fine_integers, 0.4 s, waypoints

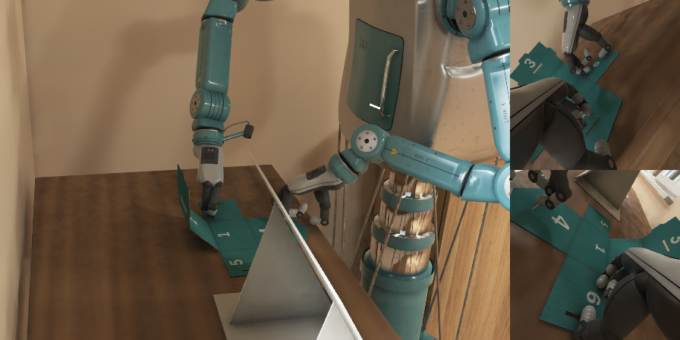R 466 -2 -3, 0 1 -100, 32 95 1, 20, tips 17 23 106, 17 72 107, 6 44 75. L 320 108 9, 9 -3 -100, -94 33 -10, 26, tips 16 -18 106, 16 -75 107, 6 -44 74. Base. Camera 830 1206 633, -32 -86 -39, -94 33 5
46616,-176,-256,5093,30991,186,1999,1694,2263,10621,1671,7157,10731,621,4367,7466,32040,10827,904,-17808,25108,-1202,2620,1579,-1824,10649,1628,-7534,10706,608,-4354,7432,0,0,0

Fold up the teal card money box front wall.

46521,-398,-884,5109,31005,17,2240,1698,2160,10719,1573,7290,10929,625,4379,7384,32161,10869,515,-17911,25266,-802,2514,1583,-1820,10642,1613,-7538,10698,577,-4281,7477,-22,45,0
